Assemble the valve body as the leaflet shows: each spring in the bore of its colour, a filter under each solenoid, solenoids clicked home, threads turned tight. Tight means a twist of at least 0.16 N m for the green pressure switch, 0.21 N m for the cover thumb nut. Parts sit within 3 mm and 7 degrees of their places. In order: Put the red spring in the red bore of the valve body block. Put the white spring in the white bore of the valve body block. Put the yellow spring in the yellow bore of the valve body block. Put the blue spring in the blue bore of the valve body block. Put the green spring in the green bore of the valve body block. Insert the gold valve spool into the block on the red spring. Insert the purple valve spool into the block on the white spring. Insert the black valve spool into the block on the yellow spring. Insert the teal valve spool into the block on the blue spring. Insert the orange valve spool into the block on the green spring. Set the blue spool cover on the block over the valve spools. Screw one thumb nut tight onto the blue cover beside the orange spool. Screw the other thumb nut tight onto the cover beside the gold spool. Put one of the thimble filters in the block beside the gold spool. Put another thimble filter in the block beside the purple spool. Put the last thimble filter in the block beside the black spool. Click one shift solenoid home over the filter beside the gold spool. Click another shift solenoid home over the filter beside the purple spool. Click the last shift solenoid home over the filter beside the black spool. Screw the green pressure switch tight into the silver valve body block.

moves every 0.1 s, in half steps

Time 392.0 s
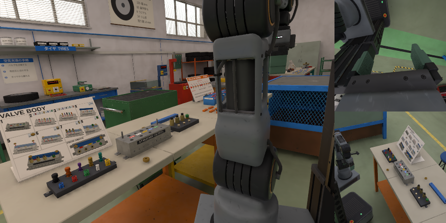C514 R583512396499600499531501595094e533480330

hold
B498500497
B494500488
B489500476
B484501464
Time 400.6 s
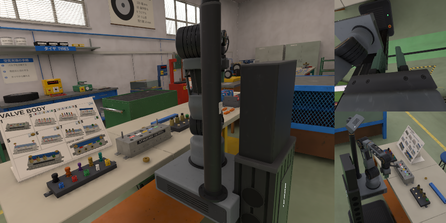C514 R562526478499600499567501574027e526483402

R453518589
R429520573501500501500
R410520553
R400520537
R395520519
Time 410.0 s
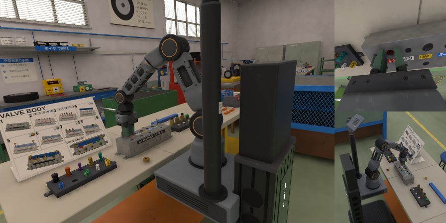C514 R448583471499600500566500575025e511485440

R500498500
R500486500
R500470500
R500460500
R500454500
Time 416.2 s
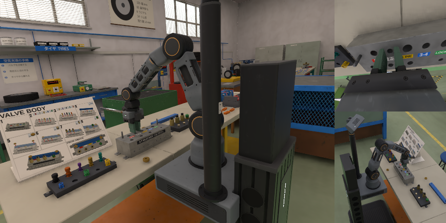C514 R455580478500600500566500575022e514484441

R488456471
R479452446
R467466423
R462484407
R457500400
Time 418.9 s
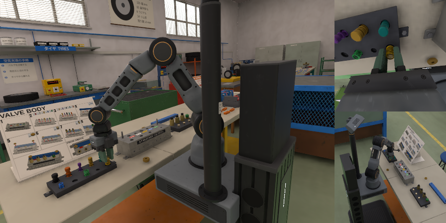C514 R434591426500600501566500575019e500488426

R511440523
R523438547
R534446570
R540456587
R544466595
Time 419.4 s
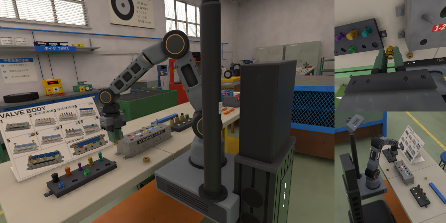C514 R442576443499600500566501575019e512483430

R547474598
R548480599
R548484599
R545486599
R545490599
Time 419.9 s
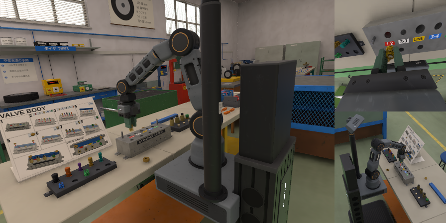C514 R454571470499600500566501575019e520481435

R547496598
R540510584
R527528559
R515540535
R505542512
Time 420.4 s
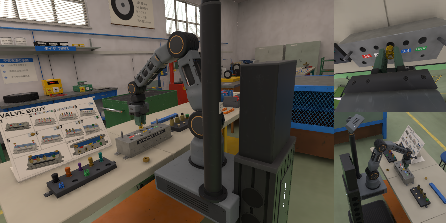C514 R462577486500600500566501575019e519482441

R500538503
R500534500
R500526500
hold
hold
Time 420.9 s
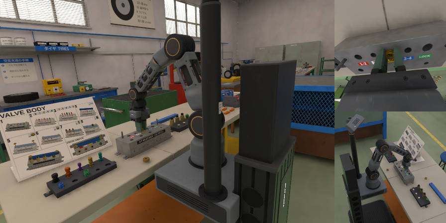C514 R462583486500600500566500575019e516484443

hold
R500500500500500500510
R500500500500500500509
hold
hold
hold
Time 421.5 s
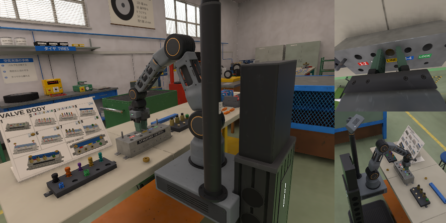C514 R462583486500600500566500575028e516484443

hold
R500492500500500500497
R500478500
R494460489
R484448473
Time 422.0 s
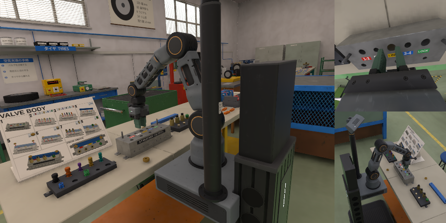C514 R461577485499600500566500575025e518483441

R470450452
R456464432
R447482418
R445494411
R445504411
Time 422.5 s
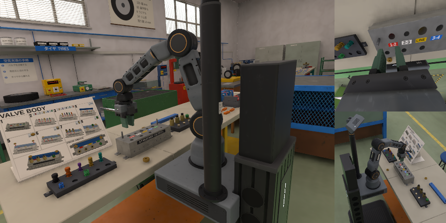C514 R448570464500600501566500575025e519481435

R444510413
R446516414
R445518411
R445520411
R446522414
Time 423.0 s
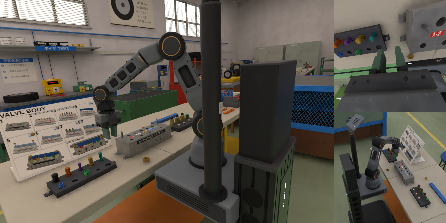C514 R433574440500600501566499575025e509484431

R446524414
R446524414
R446522414497500500500
R444522413
R444524413
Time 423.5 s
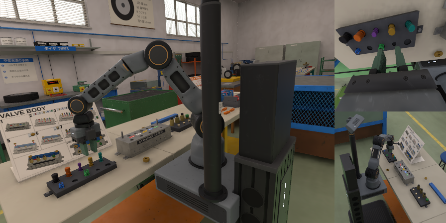C514 R419580417501600500566499575025e495491424

R446524414
R446524414
R447528415
R453538426
R464546444
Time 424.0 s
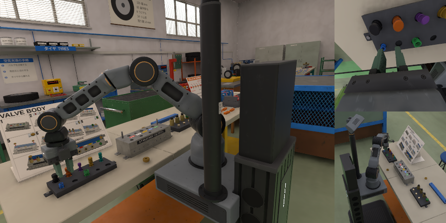C514 R405588395501600500566499575025e482503414

R478548467
R489546488
R497534500
hold
hold
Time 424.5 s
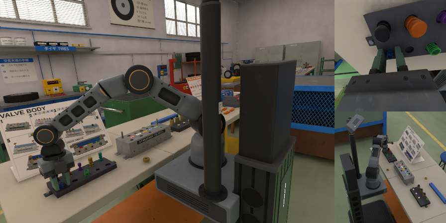C514 R403597392500600500566500575025e477510411

R500500500
hold
R500500500500500500475
hold
hold
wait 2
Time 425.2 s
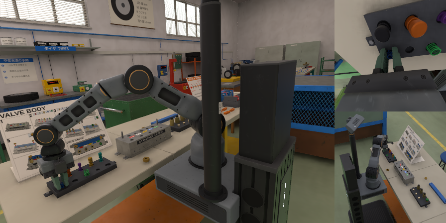C514 R403597392500600500566500575014e477510411

hold
R500490500
R500472500
R506456508
R516448525
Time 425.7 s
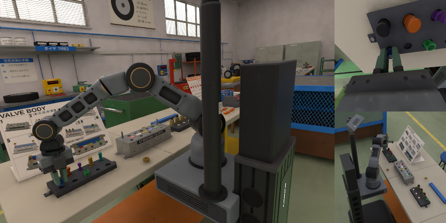C514 R404591392500600500566500575013e479507412

R530450548
R544458568
R553468582
R554478586
R556482587
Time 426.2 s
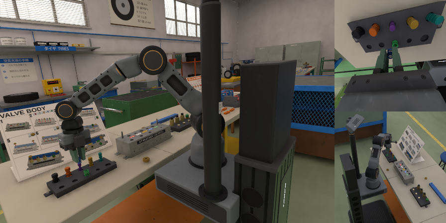C514 R415581411500600500566501575013e491494421

R556484587
R556484587
R556484587
R557484589
R556484590
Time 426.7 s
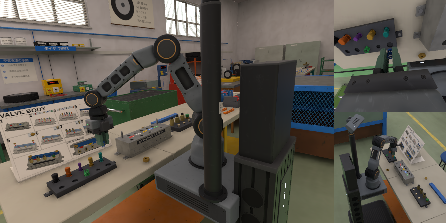C514 R431576435500600499566501575013e505486429

R556484590
R556484590
R557484589
R557484589
R556484590503500500500
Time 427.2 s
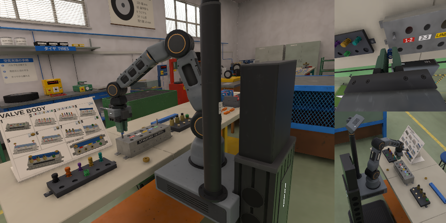C514 R446572459499600499566501575013e517482434

R556486590
R556488590
R558494592
R557502589
R554512586
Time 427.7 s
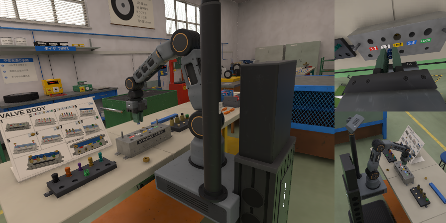C514 R462570483499600499566501575013e522481438

R545526572
R528542549
R514546526501500499500
R505538510
R501530501
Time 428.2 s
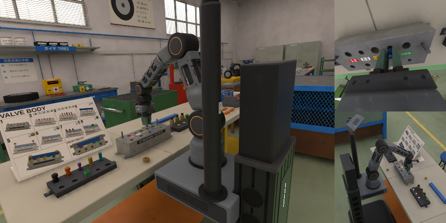C514 R469579494500600500566500575013e520483444

R500526500
R500518500
R500508500
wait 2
R500500500500500500510
R500500500500500500509
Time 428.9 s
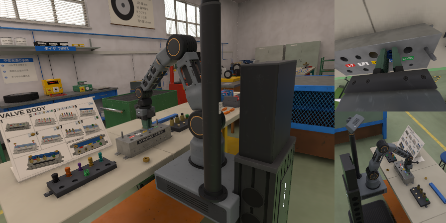C514 R469583494500600500566500575013e518484446

hold
hold
hold
hold
R500492500500500500507
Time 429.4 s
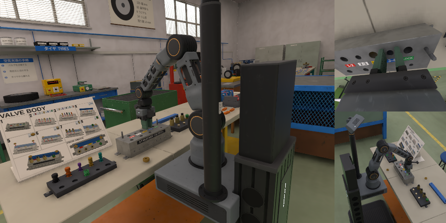C514 R469583494500600500566500575022e518484446

R500480497
R498472482
R492472458
R486482431
R479494412
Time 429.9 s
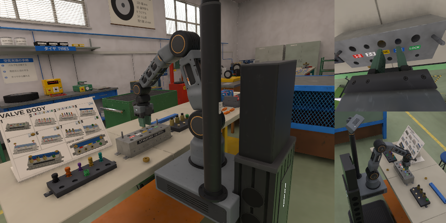C514 R467577486500600500566500575029e522481439

R473504404
R469508403
R466510403
R462512404
R456512408
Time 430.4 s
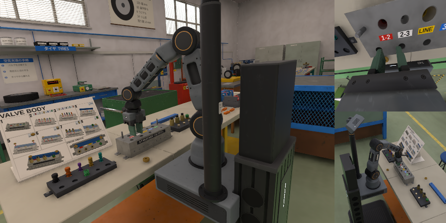C514 R459579459500600501566499575029e523480432

R452510409
R448510411
R446512414
R441512416
R437510417
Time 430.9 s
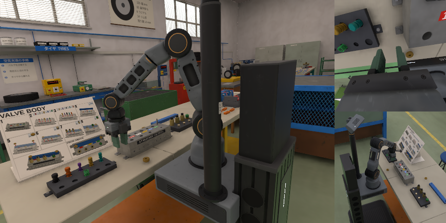C514 R445582435500600501566499575029e513483429

R433510422
R431510425
R428514428
R425518431
R433526443
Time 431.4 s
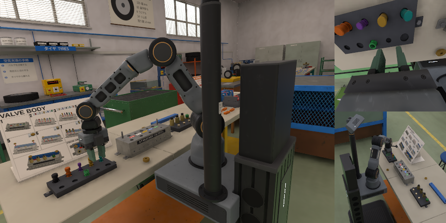C514 R426585415500600501566499575029e497490422

R448536459
R469542478
R487542491
R496532499499500501500
hold
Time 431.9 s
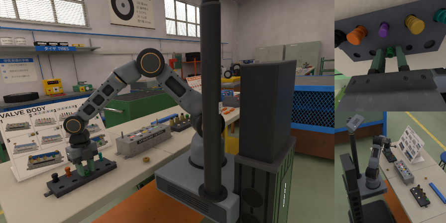C514 R418595409500600501566499575029e487497419

hold
R500500500
hold
R500500500500500500471
hold
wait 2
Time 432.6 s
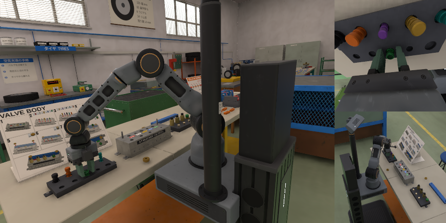C514 R418596409500600500566500575026e487497419

hold
hold
hold
hold
R500490500
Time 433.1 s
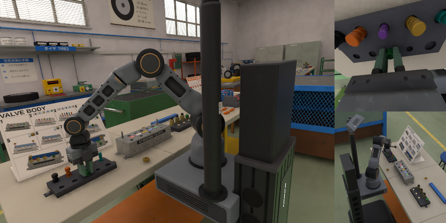C514 R418595409500600500566500575017e487497419

R500472500
R506454508
R516448525
R528450547
R542458570
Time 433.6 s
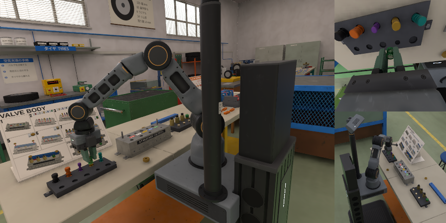C514 R423583416499600500566500575017e495492422

R551468583
R554476586
R553480588
R553482588
R555484589
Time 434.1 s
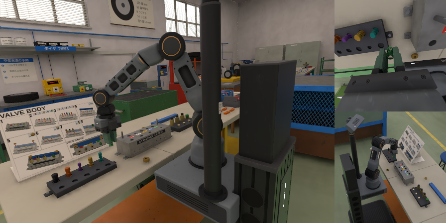C514 R437577440499600500566501575017e509484430

R555484589
R555482589
R555482589
R555482589
R555482589
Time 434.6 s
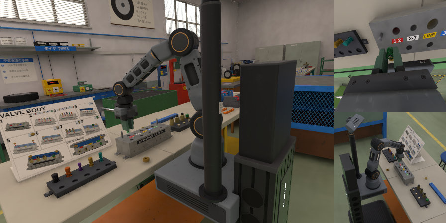C514 R452572464499600499566501575017e520481434

R556484590
R555484589
R555488589
R555492592
R553500590
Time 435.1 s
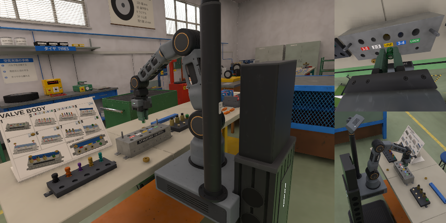C514 R467569488499600499566501575017e524481438

R553512588
R544526571
R528540549
R514544526
R505542510501500499500
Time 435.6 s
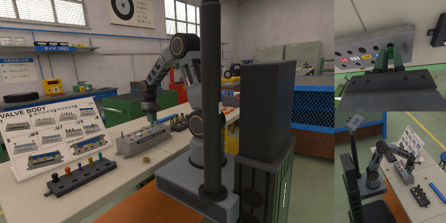C514 R476577502500600499566501575017e522483446

R501534501
R500530500
R500522500
R500510500
R500502500
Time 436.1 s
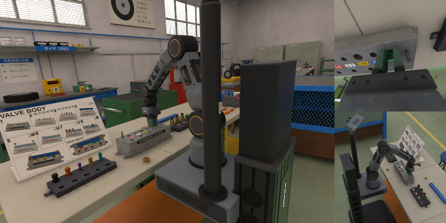C514 R476583502500600500566500575017e520484449

hold
hold
R500500500500500500510
R500500500500500500509
hold
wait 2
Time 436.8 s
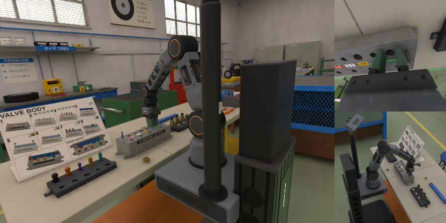C514 R476583502500600500566500575027e520484449

hold
R500492500
R500478500
R500462500
R500454500
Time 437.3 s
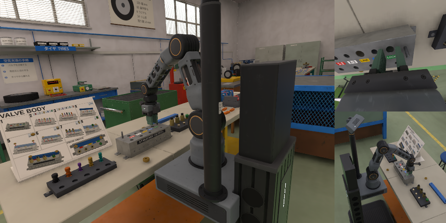C514 R476579502500600500566500575026e521483447

R497452495500500500503
R491452489
R477460472
R457474449
R444490431
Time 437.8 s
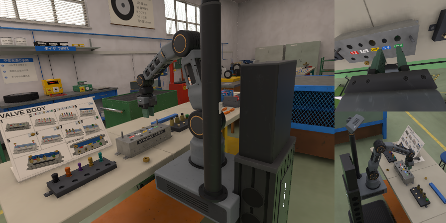C514 R471567496500600500567500575029e524481440

R436502421
R434510417
R434514417
R434514417
R435514420
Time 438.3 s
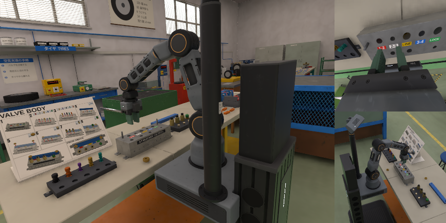C514 R453569474500600501566499575029e519481437

R436514419499500501500
R434516417
R434516417
R433514419
R433516419
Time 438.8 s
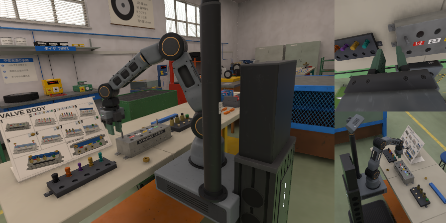C514 R435573451500600501567499575029e509485433

R435518420
R436524421
R438532423
R447542434
R460552451499500501500
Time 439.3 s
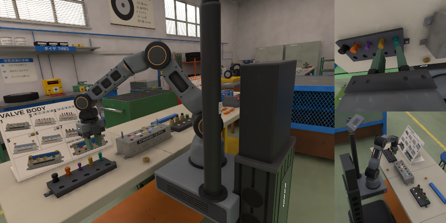C514 R419581431500600501567499575029e494492428

R477556472
R489554488
R497538500
R500516503
hold
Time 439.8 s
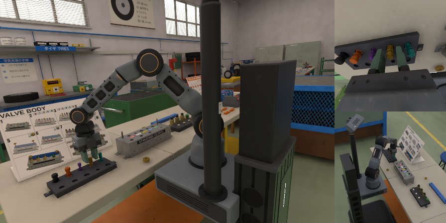C514 R415592427500600500567500575029e487497427

hold
R500500500500500500471
hold
hold
hold
hold
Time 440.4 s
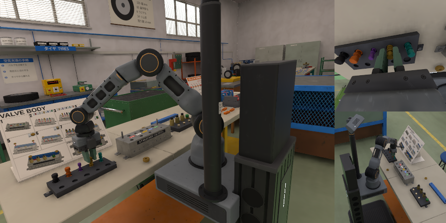C514 R415592427500600500567500575016e488497427

hold
R500496500
R500486500
R500476500
R500468500
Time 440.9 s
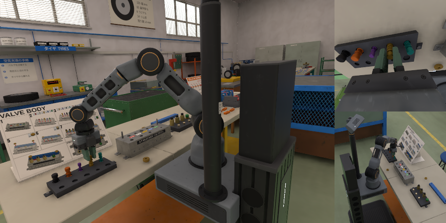C514 R415589427500600500567500575015e489496427

R503456505
R511442515
R523434531
R538438550
R549446562
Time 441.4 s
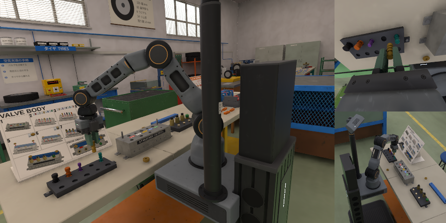C514 R420574434499600500567500575015e498489429

R554454569
R555460573
R555466576
R557474578
R558480579
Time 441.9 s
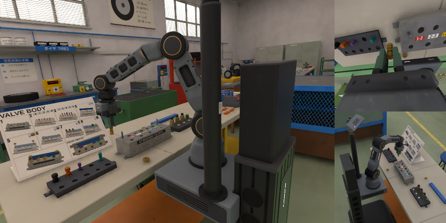C514 R435563454499600500566501575015e512483433

R557492578
R555510573
R542530559
R525546535
R511552518
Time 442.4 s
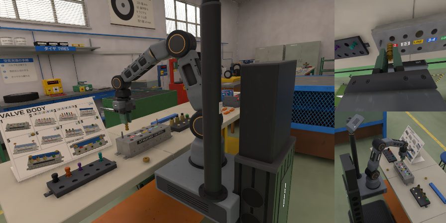C514 R448568470500600499567501575015e517482436

R505548507
R501542501
R499540499
R499536499
R500534500
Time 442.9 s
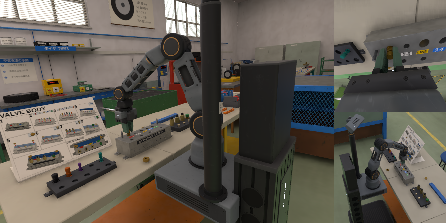C514 R448580471500600500567500575015e512484439

R500524500
hold
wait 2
R500500500
R500500500500500500510
hold
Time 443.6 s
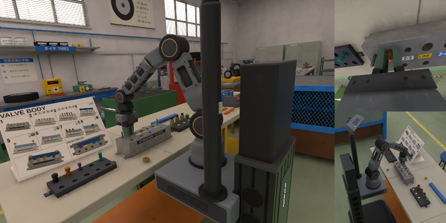C514 R448583471500600500567500575015e511485440

hold
hold
hold
hold
R500498500
R500484500
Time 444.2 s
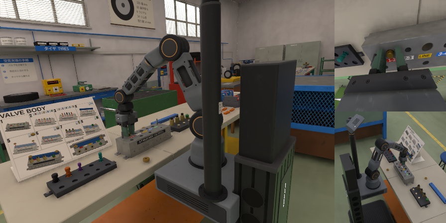C514 R448583471500600500567500575025e511484440

R500468500
R500456500
R500452497
R492456488
R480466474
